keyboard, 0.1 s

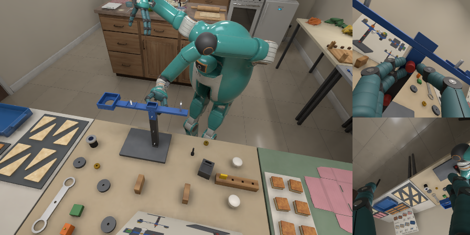R -181 352 962, -19 96 -19, 70 0 -71, 126, tips 0 -75 146, 12 74 147, -12 74 147. L -76 551 564, -13 -3 -99, -86 -49 13, 17, tips 0 18 145, 12 -18 147, -12 -15 146. Base. Camera 805, 3 73 68, 100 -4 0

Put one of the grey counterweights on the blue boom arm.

R> a6 f11 s6 x17 thumb 0 4 0 index 0 -4 0 middle 0 -4 0 L> d5 r1 w11 i1 j1 x1 middle 0 -1 0
